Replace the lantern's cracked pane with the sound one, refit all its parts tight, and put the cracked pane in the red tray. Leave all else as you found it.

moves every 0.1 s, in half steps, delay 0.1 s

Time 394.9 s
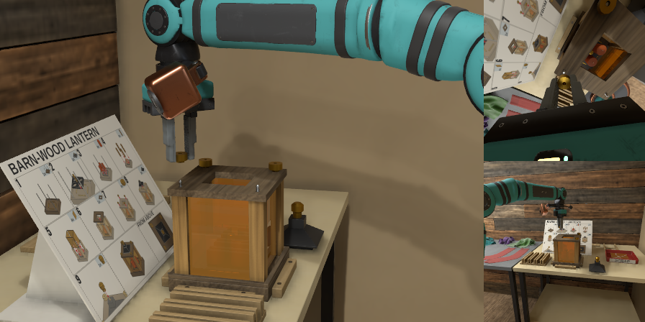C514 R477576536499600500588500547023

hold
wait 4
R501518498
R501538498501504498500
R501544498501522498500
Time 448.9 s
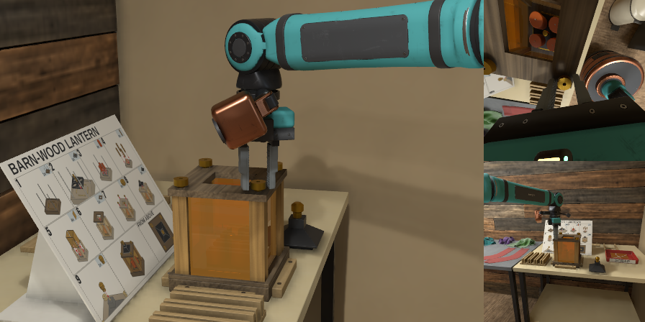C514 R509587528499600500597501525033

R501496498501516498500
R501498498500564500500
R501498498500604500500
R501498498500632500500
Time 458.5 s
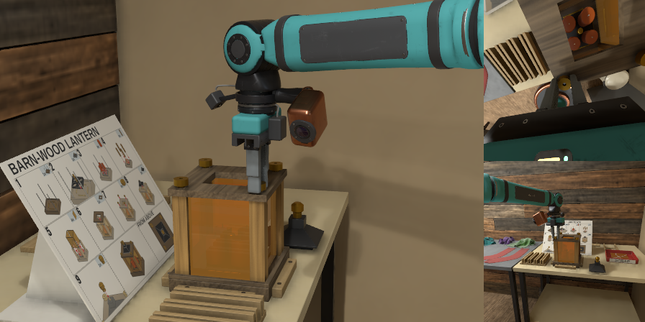C514 R509587527500600500537500593023

hold
R502498499500494500510
R502498499500480500500
R501498497500442500500
R501498497500402500500
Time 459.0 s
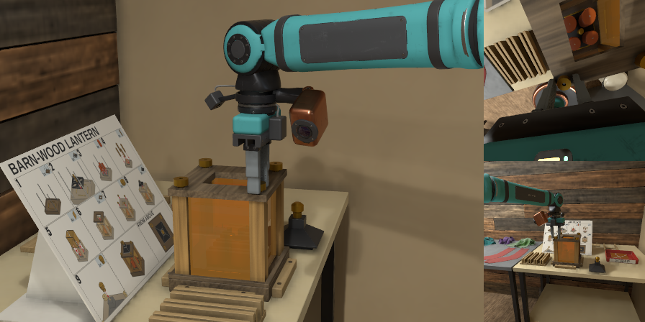C514 R509587528500600500532500595033

R501498498500372500500
R502496498500360500500
R502496498500358500500
R501496498502358501500
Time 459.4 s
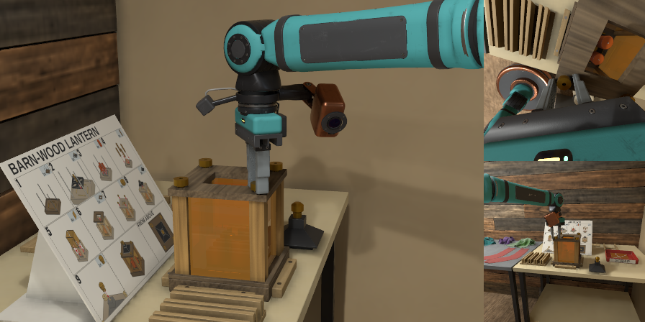C514 R509587527500600500463500593033

R501498498502358501500
R501498498502356501500
R502498499501356502500
R502498499501358502500
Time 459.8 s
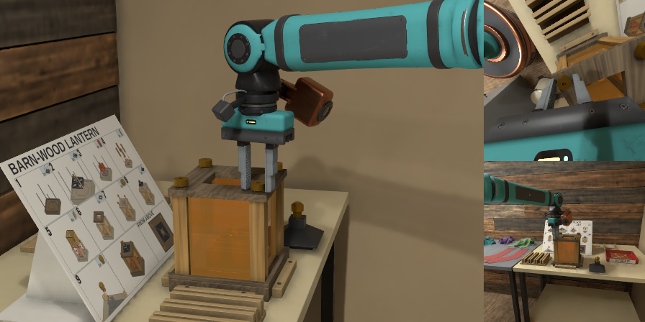C514 R509587527500600500407500536033

R501498498502358501500
R502496498502358500500
R502496498502356500500
R501496498502358501500
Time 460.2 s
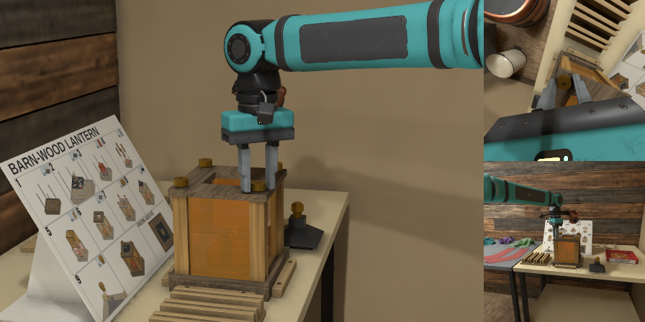C514 R509587527500600500415500447033

R501498498502358501500
R501498499501358501500
R502498499500356500500
R501498497500356500500
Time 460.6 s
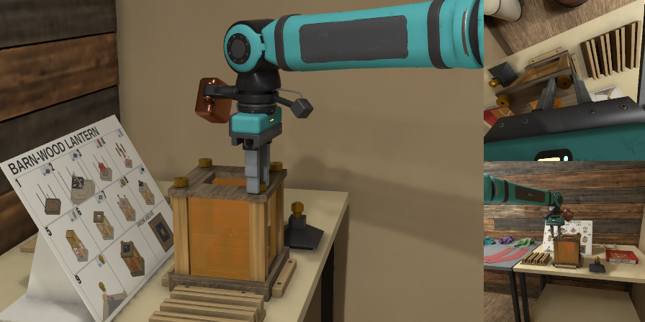C514 R509587528500600500471500404033

R502498498500358500500
R502496498500358500500
R502496498500358500500
R501496498500356500500
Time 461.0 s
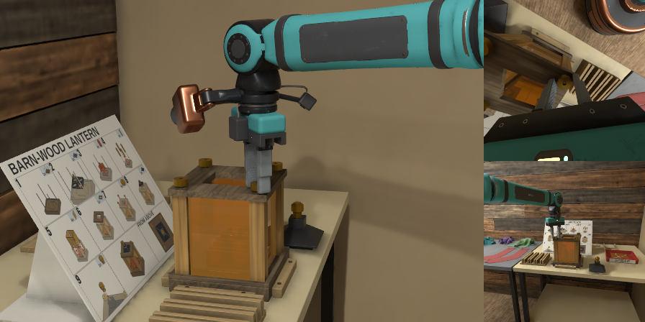C514 R509587527500600500559500419033

R501498498500358500500
R501498499500358500500
R502498499500358500500
R501498497500362500500
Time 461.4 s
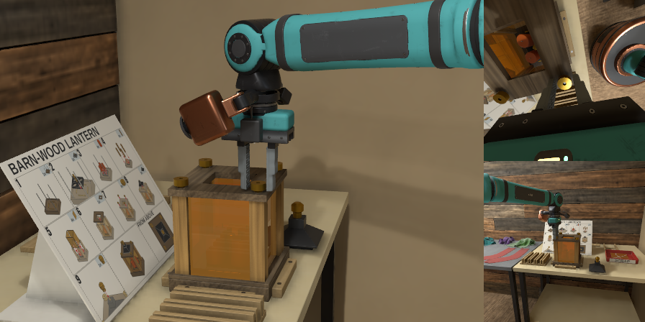C514 R509587527499600500599501489033

R502498498500394500500
R502498498500432500480
R501498498500478500500
R501498498501516498500
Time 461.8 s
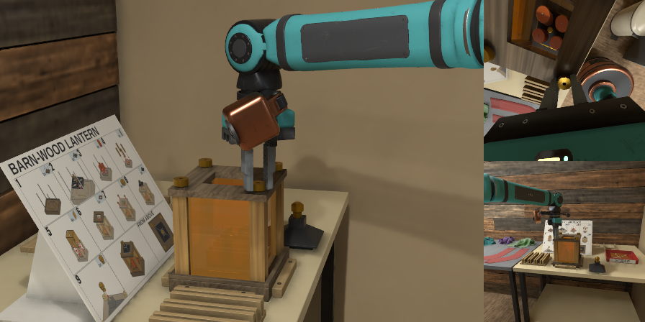C514 R509587527499600500593501536023

R501498498498560499500
R501498498498594499500
R501498498500618500500
R500498498500628500500
